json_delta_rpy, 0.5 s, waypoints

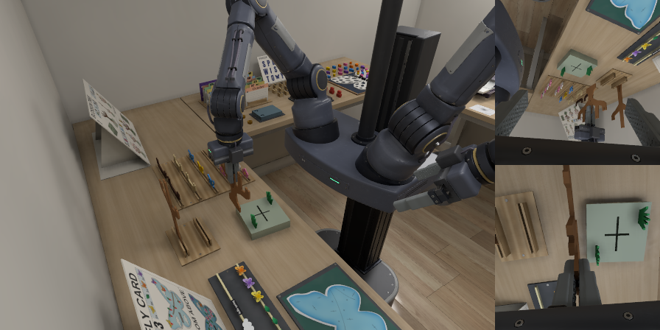R 463 -62 190, 0 0 -100, -99 16 0, 3. L 282 328 313, 18 -66 -73, 97 26 0, 110. Base. Camera 816 547 731, -45 -68 -58, -82 57 -4

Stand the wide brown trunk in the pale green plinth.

{"right": {"position": {"x": -78.6, "y": 24.3, "z": -42.1}, "rotation": {"roll": -0.2, "pitch": 0.4, "yaw": -3.0}, "grip": 0.00}, "left": {"position": {"x": 0.3, "y": -0.6, "z": 0.2}, "rotation": {"roll": 0.1, "pitch": 0.0, "yaw": 0.0}}, "base": {"forward": 0.0, "left": 0.1, "turn_left": 0.0}}
